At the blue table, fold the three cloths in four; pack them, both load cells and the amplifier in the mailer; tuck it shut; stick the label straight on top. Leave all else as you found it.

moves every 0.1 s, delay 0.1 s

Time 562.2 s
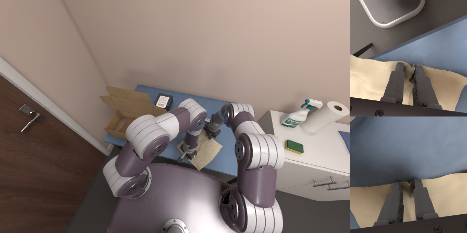C555 R560718358500600500566500425017e557601321 L519718321500600500434500575014e512592315

R500501498500500500503
R500501498500500500497 L499502500500500500494
R499502498
hold
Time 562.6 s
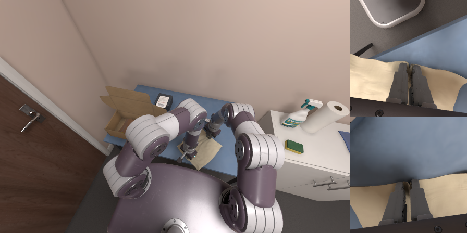C555 R560718357500600500566500425013e557601321 L519718321500600500434500575010e512592315

hold
R500502499500500500495 L499502499500500500495
L499502499500500500495
hold
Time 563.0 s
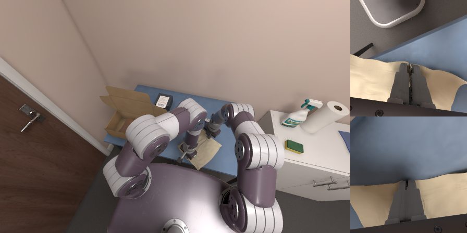C555 R560718357500600500566500425002e557601321 L519718322500600500434500575008e512592316

hold
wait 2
R500495499 L499495500
R500488498 L499488500
R499483499 L499484500
